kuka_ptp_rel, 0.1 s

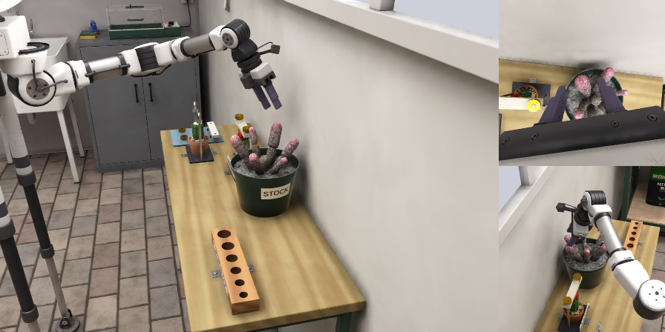R joints -28 92 72 81 106 85 -72, 905 -149 1030, 44 -14 -89, 29 -91 29, 50. Torso joints 612. Camera 565 -1343 1455, 20 87 -45, 97 -22 0

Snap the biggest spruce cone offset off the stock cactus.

PTP_REL {A1 -0.05, A2 -0.63, A3 0.53, A4 0.22, A5 0.50, A6 -0.58, A7 -0.16}
